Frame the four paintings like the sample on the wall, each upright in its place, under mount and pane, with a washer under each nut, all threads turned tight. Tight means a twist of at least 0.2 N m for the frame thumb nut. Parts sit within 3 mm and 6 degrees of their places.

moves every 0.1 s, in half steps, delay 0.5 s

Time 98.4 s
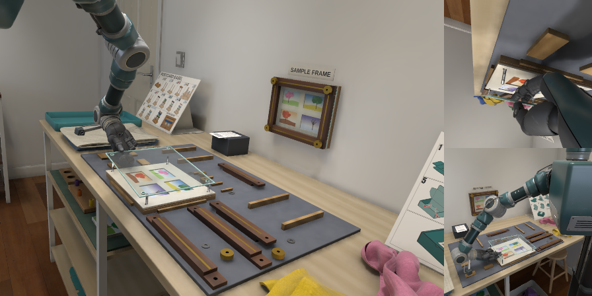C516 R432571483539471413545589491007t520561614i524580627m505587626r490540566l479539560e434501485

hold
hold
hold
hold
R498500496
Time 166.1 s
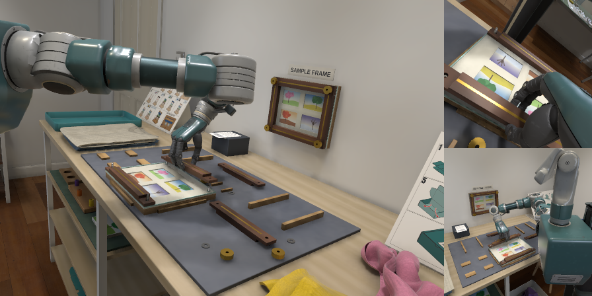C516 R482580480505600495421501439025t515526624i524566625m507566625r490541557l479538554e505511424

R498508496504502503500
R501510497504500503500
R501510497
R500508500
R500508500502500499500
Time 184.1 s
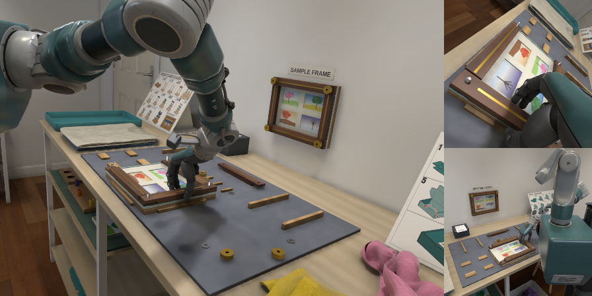C516 R482585442499600503437497577039t515520624i524574626m506575625r490540561l479539556e481486364

R498464501
R498480501
hold
hold
hold
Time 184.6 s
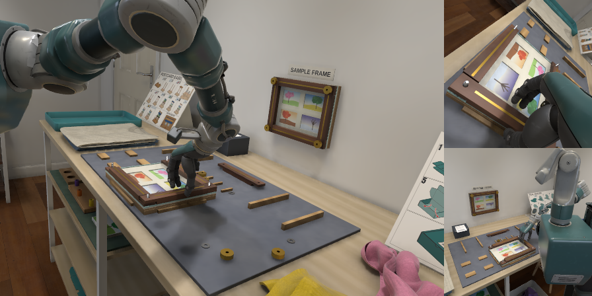C516 R482581442499600503437497577039t515520624i524574626m506575625r490541565l478539559e480484363

hold
Rt500495501i500505500m500504501
Rt500489500i500510499m500510500
Rt500485500i500515500m500514500
Rt500483500i500517500m500517500
Rt500482500i500517500m500517500
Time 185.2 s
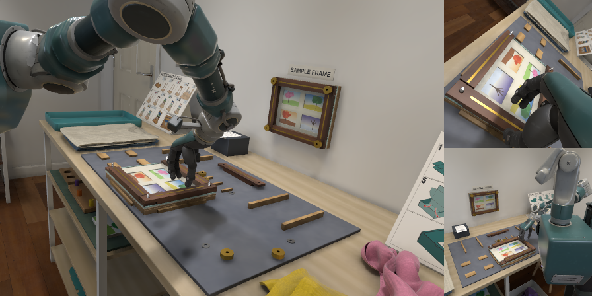C516 R482576442499600503437497577039t515520624i524574626m506575625r490540566l478539559e477482362

Rt500483499i500516499m500517500
hold
hold
hold
R509500520500488500500t500504501i499492501m500496500
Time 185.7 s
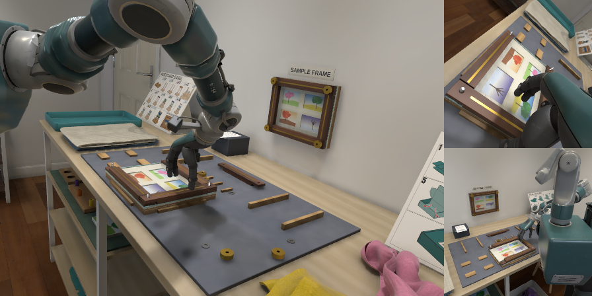C516 R482576442499600503437497577076t515502625i524593626m506593626r490540566l478539559e477483362

R523498540499472498500t500510501i500486501m500490499
R542500566499454498500t500514501i500486501m500489500e575536575
R552500582499442498500t500513500i500488500m500488500e585542599
R557498592501436497500t500512500i500488500m500488500e583552614
R557498592501436497500t500513500i500489500m500488500e572554623
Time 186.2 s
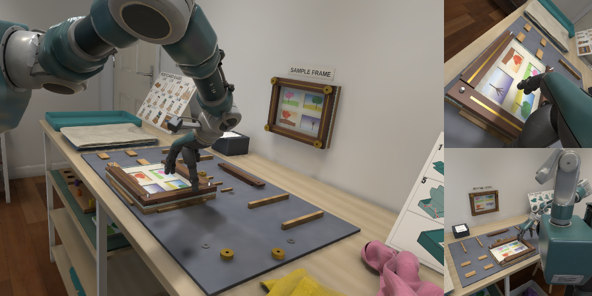C516 R482576442499600503436497577096t515488623i524605624m506606626r490540566l478539559e477483362

R557498592499436498500t500513500i500488500m500488500
R556498591499434498500t500511500i500495500m500488500
R559498592500434496500t500503500i500495500m500495500
R558498590500434496500t500502500m500495500
R558500590500434496500t500502500i500497500m500498500
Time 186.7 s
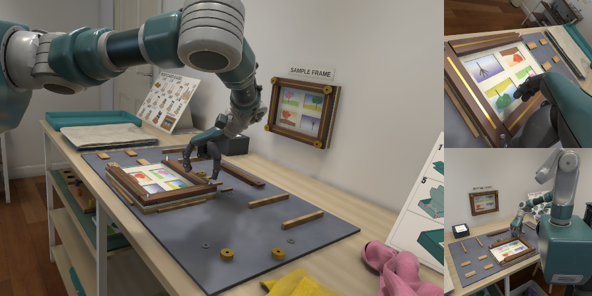C516 R495576460499600502409498541063t515507624i524583626m506588625r490540566l478539559e494491381

R556500584500436496500t501513497i499493498m500493498r500500498l501501499
R544500565498450496500t500501500i500499500m500499500r500499500l501500501
R530498545498466496500i500502500r500500501
R524498533501474497500l500500501e478516579
R521500530501474497500e476498580
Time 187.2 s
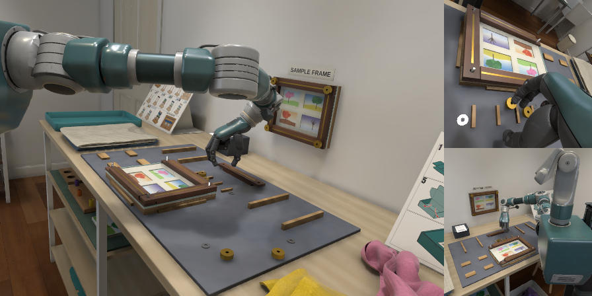C516 R511576483499600501401499484041t515518624i524573626m506575625r490540566l478539559e506507415

R521504530501474497500e471486578
R516516524500482496500e473494564
R510526511500490496500
R502522499
R498508496
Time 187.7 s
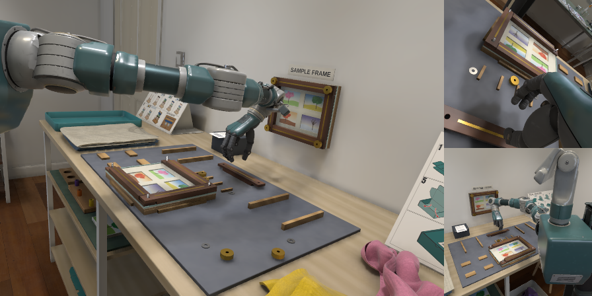C516 R521576498499600500414499449037t515521624i524573625m506573625r490540566l479539560e502518443

hold
hold
hold
hold
R496498495
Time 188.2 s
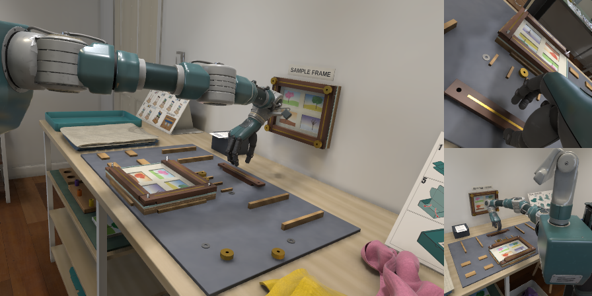C516 R524581503500600500421500439038t515520624i524573625m506573625r490540566l479539560e497517456

R495498494
hold
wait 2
R497510493
R496524491
R498534490
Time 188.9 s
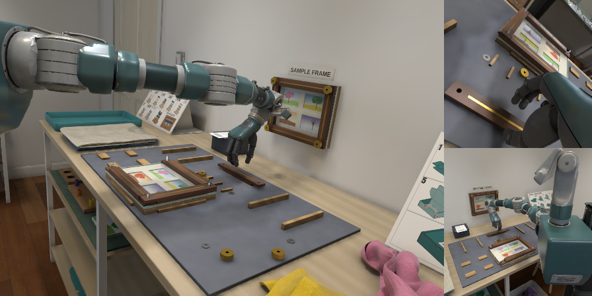C516 R524581502501600500420501439038t515520624i524573625m506573625r490540566l479539560e497517455

R497536493501500502500
R496532495
R496522497
R496510497
R496502497
hold
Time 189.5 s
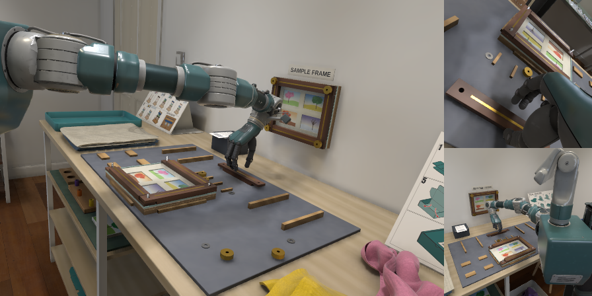C516 R524585501501600500420501439038t515520624i524573625m506573625r490540566l479539560e497519455

hold
Rt500504500i500498500m500497500
Rt500506500i500496500m500495500
Rt500506500i500496500m500495500
Rt500505500i500496500m500495500
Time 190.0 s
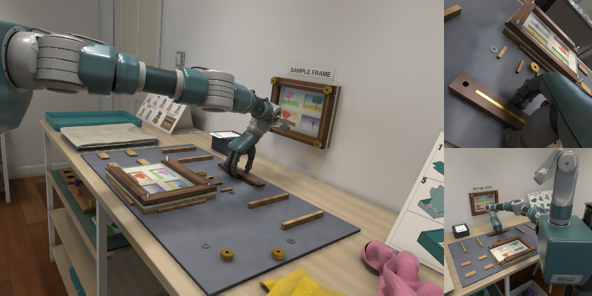C516 R524591501500600500420500439038t515520624i524573625m506573625r490540566l479539560e496521456

Rt500501500i500501500m500499500
Rt501509497i500497499m500496498r500500498l500500499
Rt502517495i499493498m500493497r500500497l500500497
Rt502520494i499491498m500490496l501500497
Ri499491498r500500497
Ri499490497m499489496r500500497l501501497
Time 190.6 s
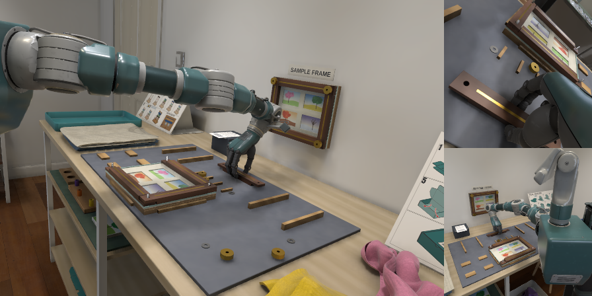C516 R524591501500600500420500439028t515525625i524569625m506568626r490540566l479539560e496521456

Rt501519494
Ri499491498r500500497l500500498
R496494495r500500497l500500498
R496478495
R496458497r500501497l500501498
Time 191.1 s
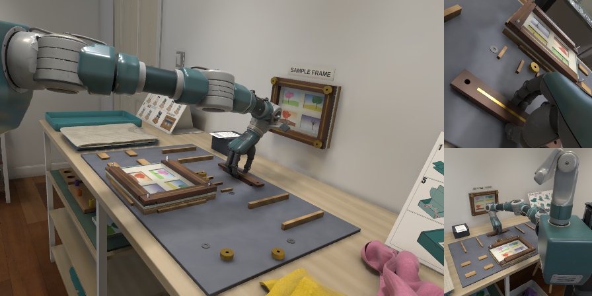C516 R524591501500600500420500439025t515528624i524568625m507568625r490540563l479539557e496521456

R494434496500502500500
R486420493500506500500
R458434491500522500500r499501499l500501499
R430460489500538500500
R412482487500548500500
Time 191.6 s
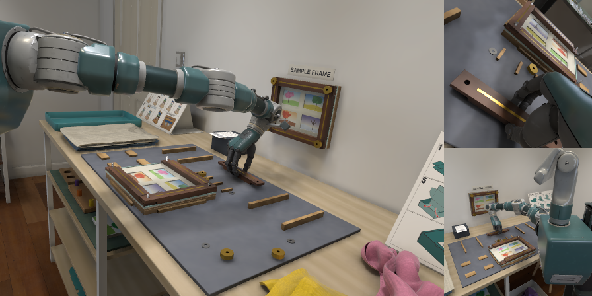C516 R524588501500600500421500439025t515528624i524568625m506567625r491540558l479540553e497521455

R405492486498552501500r500502499
R401496487499552503500
R401498487499552503500
R403500486501554502500
R403500486501554502500
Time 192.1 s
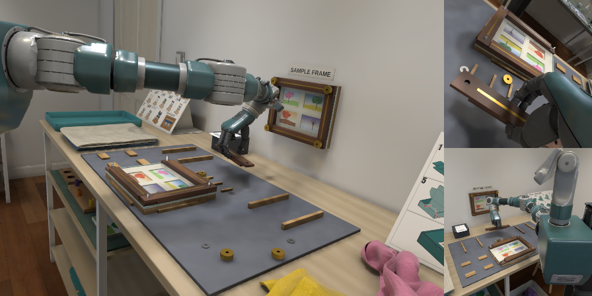C516 R514574500501600500411501455025t515528624i524568625m506567625r490542556l478542551e502515444

R403500486502554504500
R404500488502552504500e501492442
R404502488501552502500e500496449
R404500488501552502500
R403500486501554502500
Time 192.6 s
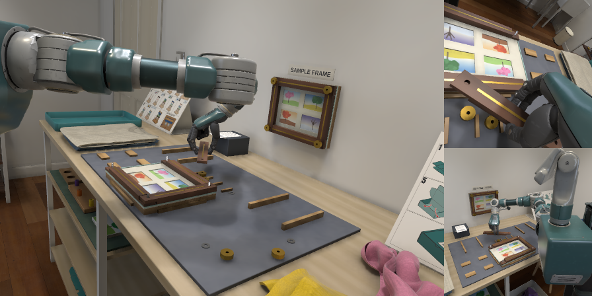C516 R490574497501600500400501499025t515528624i524568625m506567625r490543556l478542551e505512424

R405502486500554500500
R407500486500552500500
R411500489501548502500
R424498490499540503500
R443498492499530503500
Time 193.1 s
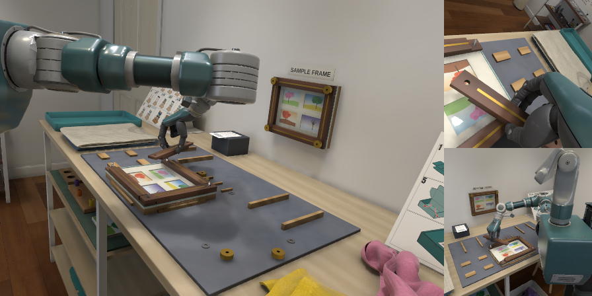C516 R466574494501600500410500544025t515528624i524568625m506567625r490543556l478542551e505509411

R468498498501518502500
hold
R497500499t500519495i499490498
hold
hold
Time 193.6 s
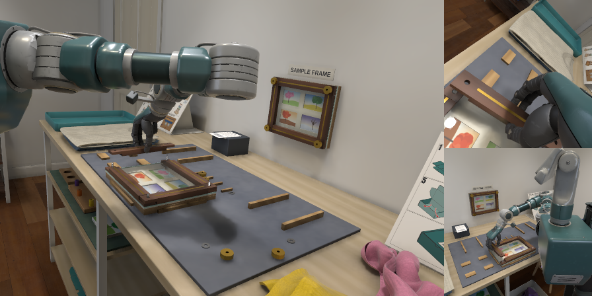C516 R445574492500600500434500576025t515528624i524568625m506567625r490543556l478542551e505507408

Rt501518495i499492498m500491497
Rt502516495i499493498m500492497
R499500498t502515496i499494498
Rt502514496m500493498
R497500499
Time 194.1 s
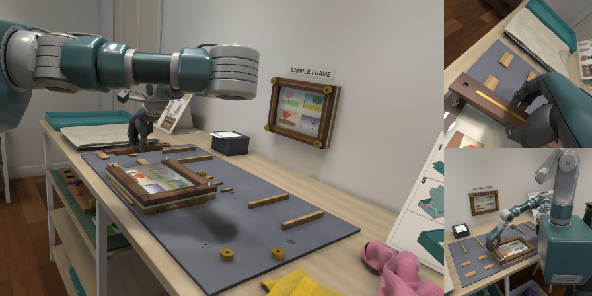C516 R442574492500600500439500579025t514527624i524567625m506567625r490543556l478542551e505507410

Rt501515496
Rt501516495i499493498m499492497
Rl501499502
hold
Rl501498502
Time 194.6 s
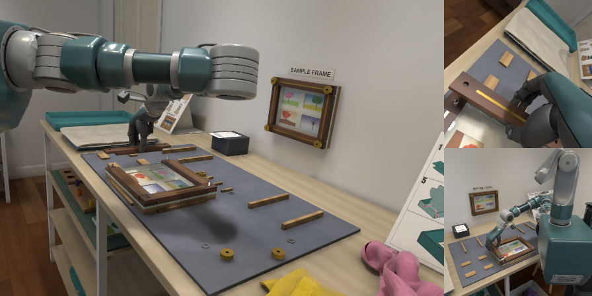C516 R442574492500600500439500579025t514527624i523567625m506568625r490543556l478542551e505507409

hold
Rl501498501
hold
hold
hold
hold
